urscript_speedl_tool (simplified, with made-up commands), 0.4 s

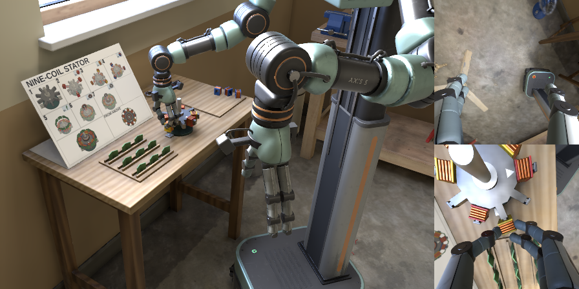R -148 762 1302, 5 100 0, 75 -4 -67, 15, tips 0 -16 145, 12 20 147, -12 12 144. L 91 460 555, 0 100 0, -29 0 96, 126, tips 0 75 145, 12 -74 147, -12 -74 147. Base. Camera 835, 2 54 84, 100 -4 0

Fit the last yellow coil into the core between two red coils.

right: speedl(in_tool([0.021, -0.007, 0.003, 0.00, 0.00, 0.00]), a=5)
right: rq_move(253)
right: set_thumb([0.000, 0.000, 0.000])
right: set_index([0.000, -0.004, -0.001])
right: set_middle([0.000, 0.000, 0.000])
left: speedl(in_tool([0.000, 0.000, 0.000, 0.00, 0.00, 0.00]), a=5)
left: rq_move(0)
left: set_thumb([0.000, 0.000, 0.000])
left: set_index([0.000, 0.000, 0.000])
left: set_middle([0.000, 0.000, 0.000])
set_base([0.000, 0.000, 0.000])
